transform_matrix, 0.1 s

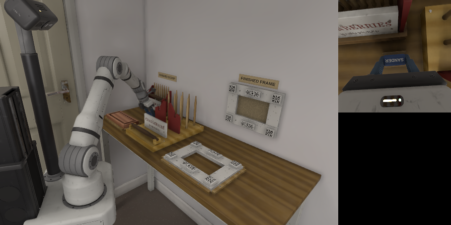R 442 571 34, 37 18 -91, 43 -90 0, 55. Base. Camera 184 -736 564, 26 89 -36, 96 -28 2
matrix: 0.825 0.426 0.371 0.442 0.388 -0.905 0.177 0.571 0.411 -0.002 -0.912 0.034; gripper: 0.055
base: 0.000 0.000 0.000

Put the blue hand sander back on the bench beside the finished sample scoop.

matrix: 0.824 0.427 0.371 0.442 0.389 -0.904 0.178 0.571 0.411 -0.002 -0.911 0.031; gripper: 0.045
